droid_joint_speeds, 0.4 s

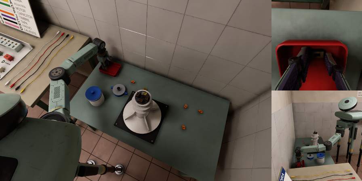R joints -33 81 93 61 96 83 78, 876 23 13, 0 0 -100, 96 -28 0, 33. Torso joints 605. Base. Camera 126 -361 1029, 47 9 -88, 13 -99 -3

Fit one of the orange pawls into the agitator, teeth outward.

[-0.03, 0.09, -0.04, 0.07, -0.05, 0.09, -0.01, 0.72, 0.000, 0.000, 0.000, 0.000]
